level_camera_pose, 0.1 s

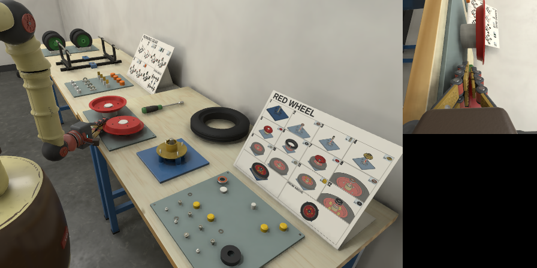R -391 582 1049, 35 11 93, 4 -99 10, 3. Base. Camera 612, 1 52 86, 100 -3 0
R402645512535511593504401510003 B500500500

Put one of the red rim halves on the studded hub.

R402644512535511593504401511000
